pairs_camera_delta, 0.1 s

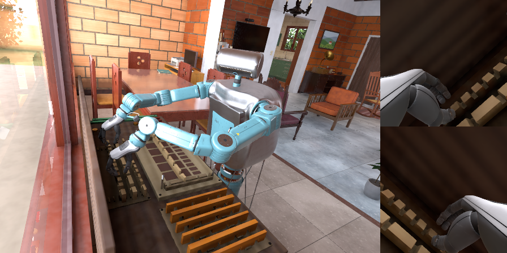R -386 75 1019, -12 91 40, -88 9 -47, 22, tips 15 28 124, 24 66 126, 7 65 126. L -275 176 827, -13 90 41, 88 -9 46, 22, tips 15 -28 124, 24 -65 126, 7 -65 125. Base. Camera 586, 13 -91 -40

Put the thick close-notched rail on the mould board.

R: position x=-6 y=+6 z=+1 rotation rx=-0.1 ry=-0.2 rz=+0.5 grip=+1 thumb thumb_x=+0 thumb_y=+0 thumb_z=+0 index index_x=+0 index_y=+0 index_z=+0 middle middle_x=+0 middle_y=+0 middle_z=+0 | L: position x=-5 y=+6 z=+0 rotation rx=-0.4 ry=-0.1 rz=+0.2 thumb thumb_x=+0 thumb_y=+0 thumb_z=+0 middle middle_x=+0 middle_y=+1 middle_z=+0 | base forward=+0 left=+0 turn_left=+0.0
